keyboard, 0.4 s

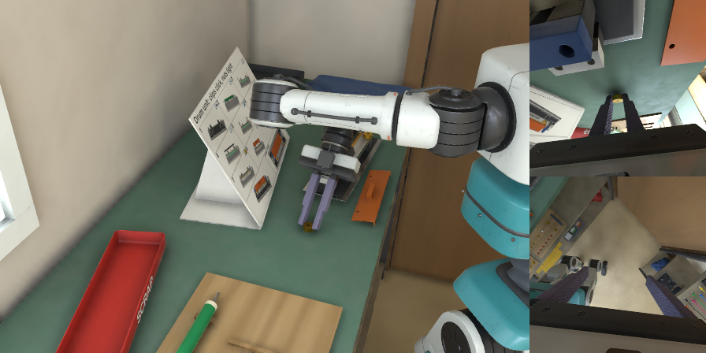R 789 461 1175, 0 100 0, 96 0 28, 128. L 107 763 963, -32 73 -61, 89 0 -46, 22. Base. Camera 782, 0 55 83, 100 -1 0

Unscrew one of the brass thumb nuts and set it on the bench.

L> s1 z14
